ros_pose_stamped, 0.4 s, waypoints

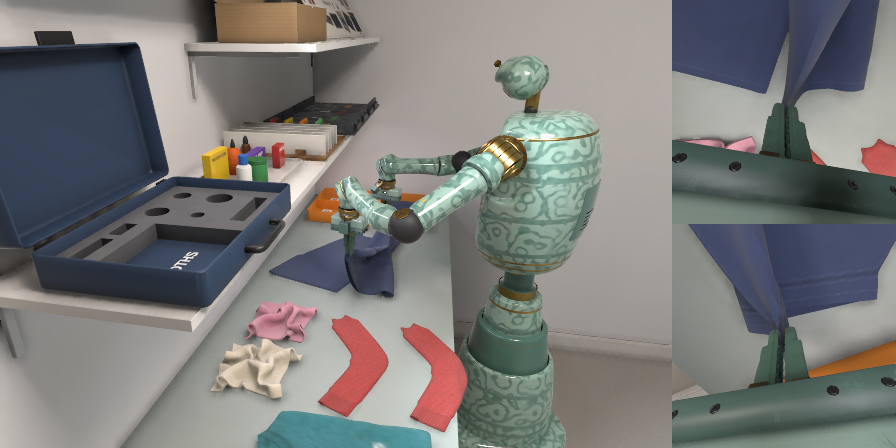R 551 -22 919, 0 1 -100, 98 21 1, 5. L 442 376 946, -1 -1 -100, -98 -18 1, 2. Base. Camera -359 1491 1606, 56 -73 -38, -79 -61 0
right_pose: {position: {x: 0.5511, y: -0.0219, z: 0.9186}, orientation: {x: -0.628, y: -0.778, z: -0.003, w: 0.000}}
right_gripper: {position: 0.0046}
left_pose: {position: {x: 0.4419, y: 0.3755, z: 0.9459}, orientation: {x: 0.769, y: -0.639, z: -0.001, w: 0.006}}
left_gripper: {position: 0.0023}
base: {forward: 0.0000, left: 0.0000, turn_left: 0.000}

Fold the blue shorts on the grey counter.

right_pose: {position: {x: 0.5515, y: -0.0140, z: 0.9192}, orientation: {x: -0.625, y: -0.781, z: -0.004, w: 0.000}}
right_gripper: {position: 0.0017}
left_pose: {position: {x: 0.4361, y: 0.3821, z: 0.9462}, orientation: {x: 0.774, y: -0.633, z: -0.004, w: 0.002}}
left_gripper: {position: 0.0013}
base: {forward: 0.0004, left: 0.0000, turn_left: -0.016}
